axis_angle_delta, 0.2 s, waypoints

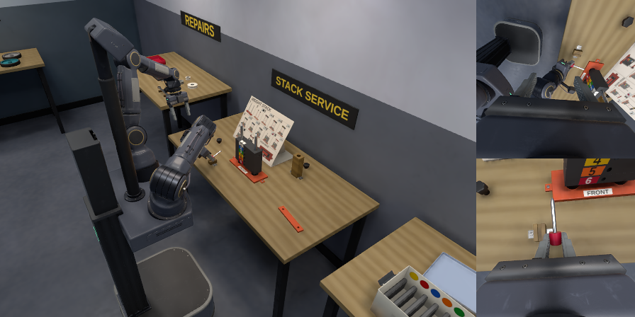R 485 250 793, 59 0 -81, 0 -100 0, 22. L 384 374 1046, 3 -30 -95, 100 9 0, 76. Base. Camera -243 -1134 1897, 45 68 -58, 83 -55 0

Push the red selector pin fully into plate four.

right position: 2.0 -4.6 1.3; rotation: 0.01 1.00 0.00 8.4; gripper: 1.8
left position: 0.0 0.0 0.0
base: 0.0 0.0 0.0
